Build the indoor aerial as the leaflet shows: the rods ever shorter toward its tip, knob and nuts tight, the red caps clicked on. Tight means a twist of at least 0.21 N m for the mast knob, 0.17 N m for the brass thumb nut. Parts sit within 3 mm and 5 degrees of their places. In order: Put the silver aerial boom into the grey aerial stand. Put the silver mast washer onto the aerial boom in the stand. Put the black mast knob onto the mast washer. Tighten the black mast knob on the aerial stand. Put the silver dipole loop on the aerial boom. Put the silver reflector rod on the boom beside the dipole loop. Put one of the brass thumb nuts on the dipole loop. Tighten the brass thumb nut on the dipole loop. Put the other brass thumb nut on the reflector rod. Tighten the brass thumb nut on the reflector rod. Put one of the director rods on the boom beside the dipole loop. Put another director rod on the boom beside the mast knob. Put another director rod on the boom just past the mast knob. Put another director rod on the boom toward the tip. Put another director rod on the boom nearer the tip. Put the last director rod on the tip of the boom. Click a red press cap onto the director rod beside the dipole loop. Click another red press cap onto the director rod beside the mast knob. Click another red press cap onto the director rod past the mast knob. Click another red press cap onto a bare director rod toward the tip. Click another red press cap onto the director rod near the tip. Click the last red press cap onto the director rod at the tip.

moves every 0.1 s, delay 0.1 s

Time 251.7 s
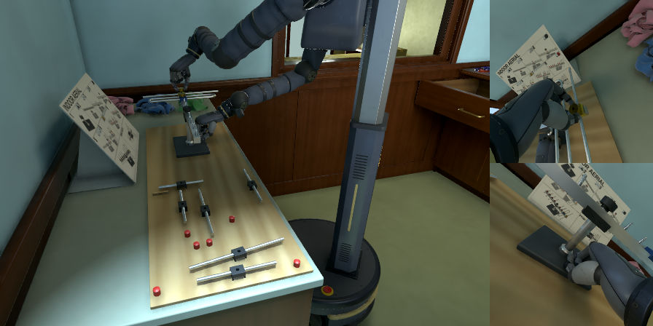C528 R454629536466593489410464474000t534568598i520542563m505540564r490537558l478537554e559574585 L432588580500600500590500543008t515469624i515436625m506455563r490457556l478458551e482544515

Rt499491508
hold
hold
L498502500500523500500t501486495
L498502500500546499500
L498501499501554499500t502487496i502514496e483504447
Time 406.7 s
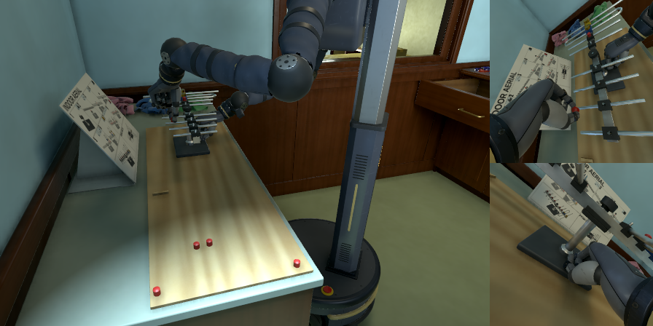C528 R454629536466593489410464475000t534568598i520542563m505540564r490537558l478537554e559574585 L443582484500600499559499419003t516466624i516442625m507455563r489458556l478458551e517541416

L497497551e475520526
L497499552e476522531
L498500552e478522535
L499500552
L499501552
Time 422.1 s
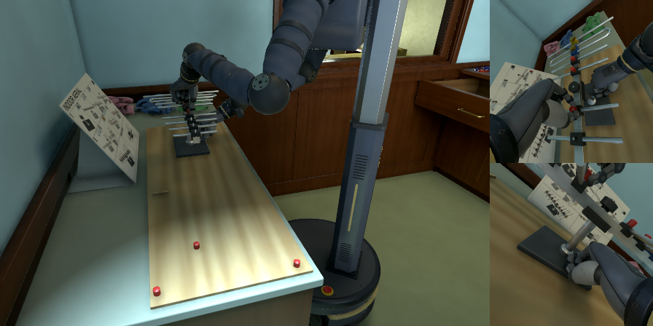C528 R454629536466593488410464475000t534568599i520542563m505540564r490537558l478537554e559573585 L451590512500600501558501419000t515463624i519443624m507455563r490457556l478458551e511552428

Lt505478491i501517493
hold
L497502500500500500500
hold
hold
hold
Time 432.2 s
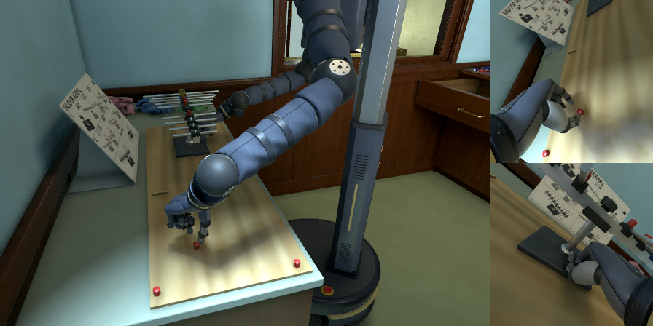C528 R454629536466593488410464474000t534567599i520542563m505540564r490537558l478537554e559573585 L470621389500600500572500430014t515474624i515433626m506456574r490459566l479461560e541544414

L498514500t500496500i500505500
L499508500t500495500i500506500
L499503500500501500500i500506500
Lt500496500i501506500
Lt500496500i501506500
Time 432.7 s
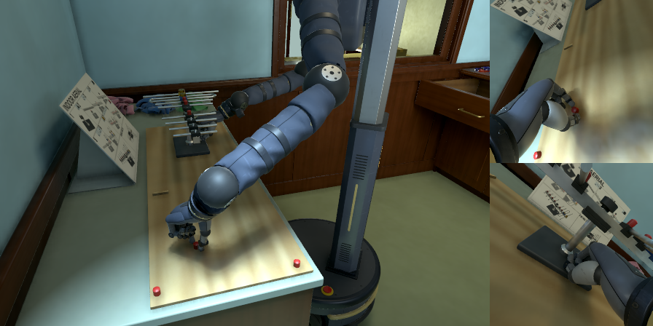C528 R454629536466593488410464474000t534567599i520542563m505540564r490537558l478537554e559573585 L470626388500600499572500430006t515469624i515439626m506457574r490459566l479461560e539545415

Rt499490508 Lt500496500i501506500
Lt500499500i500504499
Lt501494498i501507497m500500498r500500499l500500499
Lt501490496i502511495m500500497r500500497l500500497
Lt501488496i502511496m500500497
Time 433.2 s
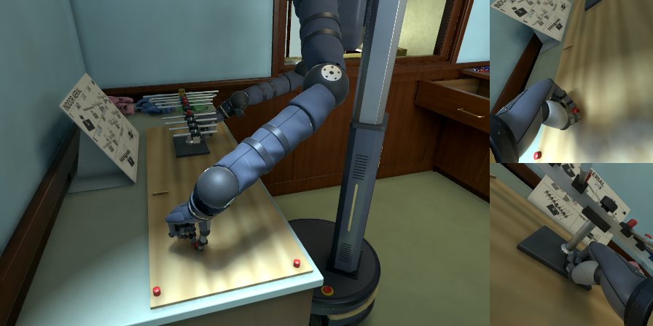C528 R454629536466593488410464474000t534567599i520542563m505540564r490537558l478537554e559573585 L470626388500600499572500430003t515468624i516443626m506456573r490459565l479461559e539545415

Lt501488496m500500497r500500497l501500497
L498495502t501488497m500500497r500500497l501499498
L497484504m500500497l501499498e512491493
L496477514m500500497r500500497l500500498e520488492
Rt498490508 L494476529
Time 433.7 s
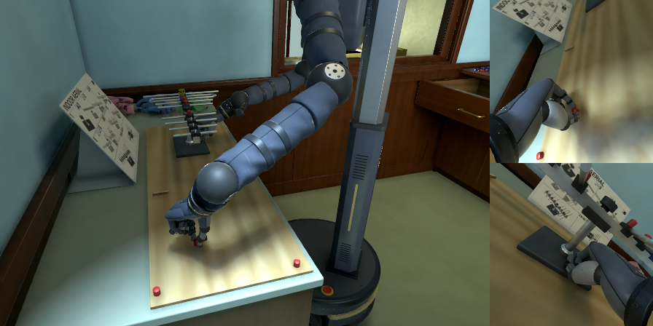C528 R454629536466593488410464474000t534567599i520542563m505540564r490537558l478537554e559573585 L470621390500600499572499430002t515467624i516443626m506456569r491459561l479460555e544542412

L492477541m500500497r499500497l500500498
L491477546
L491477546m500500497r500499498l500499498
L491478546
L491478547501500499500
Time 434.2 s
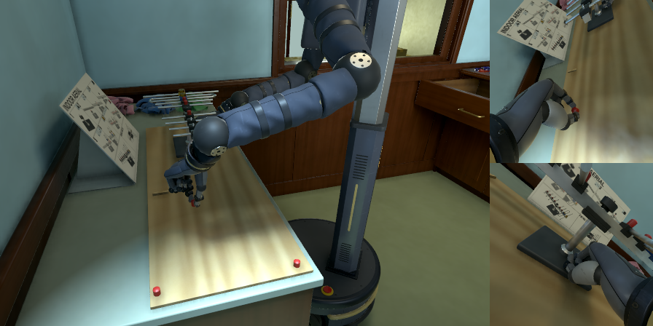C528 R454629536466593488410464474000t534567599i520542563m505540564r490537558l478537554e559573585 L466606416500600499572499430002t515467624i516443626m506456564r490459557l479459552e555538412

L491478547i502512496m500499498r499499499l500499499
L491478546
L491478546e495493495
L491479547r500499499
L490480547
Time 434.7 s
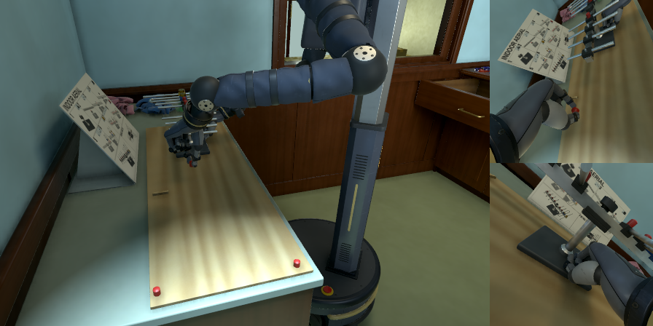C528 R454629536466593488410464474000t534567599i520542563m505540564r490537558l478537554e559573585 L462594439501600499572499430003t515467624i517443626m506455562r490458556l478458551e553535409

L490481548
L491482548
L491483548
L490486549
L490490551
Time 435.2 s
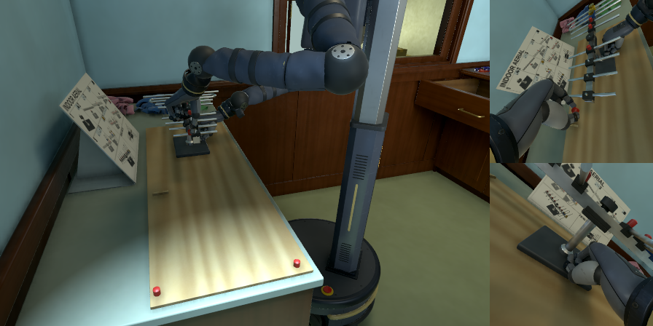C528 R454629536466593489410464474000t534567599i520542563m505540564r490537558l478537554e559573585 L458584466501600500572499430003t515467624i517443626m506455562r490457556l478458551e540536408

L490494551
L490497550
L490500549t502489497
L491504541
L494509528
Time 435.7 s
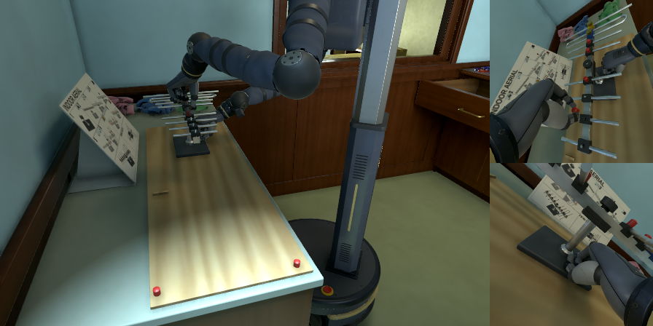C528 R454629536466593489410464474000t534567599i520542563m505540564r490537558l478537554e559573585 L453581493501600499572499430003t515467624i517443626m506455562r490457556l478458551e518541415

L497510516
hold
L498502501
hold
hold
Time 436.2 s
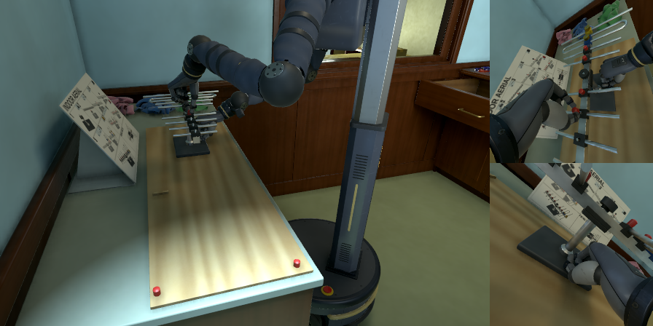C528 R454629536466593488410464474000t534567599i520542563m505540564r490537558l478537554e559573585 L453584499501600500572500430003t515467624i517443626m506455562r490457556l478458551e517545418

L498502500
Rt499489508 L499504499
L500505499500499501500
L499505499
L499504500
L498504500t503488496i501511496
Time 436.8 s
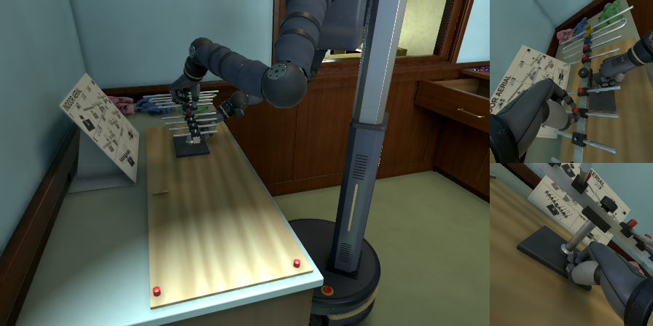C528 R454629536466593488410464474000t534567599i520542563m505540564r490537558l478537554e559573585 L453585498499600500572500431003t515467624i517443626m506455562r490457556l478458551e518545418

hold
L498503500
L498504501
Rt498490508 L498506501t501489497
L498505500
